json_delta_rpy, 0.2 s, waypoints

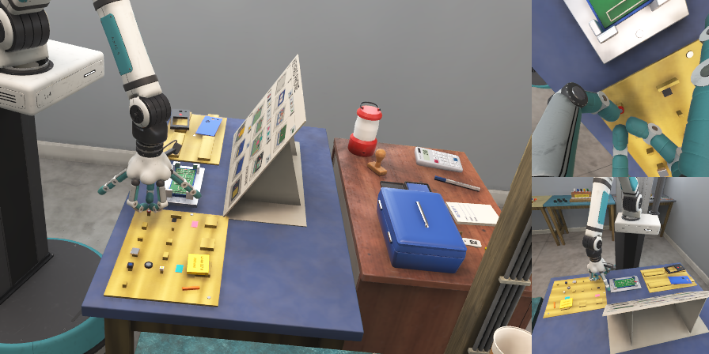R 505 -153 26, 0 0 -100, 40 -91 -1, 13, tips 0 -15 132, 113 -36 129, 9 11 132, -9 12 132, -113 -37 129. Base. Camera 1024 -1135 786, -21 84 -51, 94 31 12

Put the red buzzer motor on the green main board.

{"arm": {"position": {"x": 0.1, "y": 0.1, "z": -12.2}, "rotation": {"roll": 0.0, "pitch": -0.1, "yaw": 0.0}, "grip": 0.09, "thumb": {"thumb_x": 0.0, "thumb_y": -0.2, "thumb_z": 0.2}, "index": {"index_x": 0.1, "index_y": 0.1, "index_z": -0.1}, "middle": {"middle_x": 0.1, "middle_y": 0.3, "middle_z": 0.2}, "ring": {"ring_x": 0.4, "ring_y": -0.4, "ring_z": 0.0}, "little": {"little_x": -0.1, "little_y": 0.0, "little_z": 0.3}}, "base": {"forward": 0.0, "left": -0.1, "turn_left": 0.0}}
